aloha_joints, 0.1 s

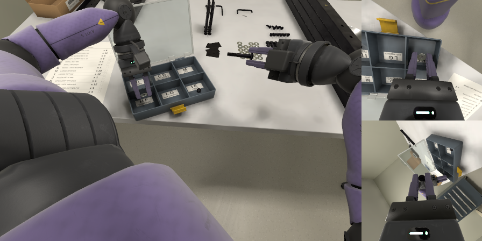R joints 66 -6 -44 71 -106 62 -103, 426 193 166, 6 90 -43, -44 -36 -82, 14. L joints -31 72 40 100 -79 101 -109, 231 354 58, -15 -43 -89, -94 34 0, 18. Torso joints 258. Camera 109 56 405, 34 41 -85, 76 -65 0
[-0.543, 1.253, 0.700, 1.747, -1.371, 1.761, -1.906, 0.27, 1.146, -0.108, -0.761, 1.240, -1.848, 1.086, -1.792, 0.20, 0.258]

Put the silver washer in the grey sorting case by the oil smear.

[-0.542, 1.262, 0.606, 1.721, -1.388, 1.676, -1.933, 0.18, 1.146, -0.108, -0.761, 1.240, -1.848, 1.086, -1.792, 0.00, 0.258]
